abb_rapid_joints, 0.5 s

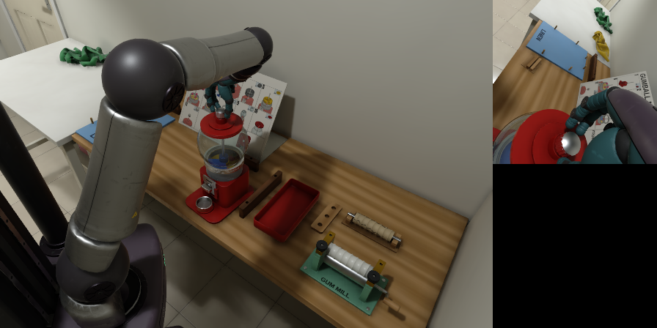R joints -18 26 36 83 23 65 -80, 333 413 324, 1 0 -100, -52 85 0, 35, tips 15 22 124, 24 72 126, 6 71 125, -10 40 66, -22 39 60. Torso joints 685. Base. Camera 264 -356 823, 13 73 -67, 98 -18 0
MoveAbsJ [-17.8,25.6,35.6,83.1,22.6,64.9,-80.3], vmax, fine, tool0;
g_MoveTo 34.7;
Set_thumb [14.8,21.8,124.3];
Set_index [23.9,71.8,125.9];
Set_middle [5.9,71.3,125.4];
Set_ring [-9.7,40.2,65.7];
Set_little [-21.6,39.4,59.6];
Set_torso [685.3];
Set_base [0.0,0.0,0.0];

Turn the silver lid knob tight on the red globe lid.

MoveAbsJ [-18.9,32.0,38.1,75.3,18.3,76.4,-90.7], vmax, fine, tool0;
g_MoveTo 20.2;
Set_thumb [14.9,29.1,124.3];
Set_index [23.9,61.7,125.2];
Set_middle [5.9,62.7,125.5];
Set_ring [-9.7,40.2,65.8];
Set_little [-21.5,39.3,59.6];
Set_base [0.0,0.1,0.0];
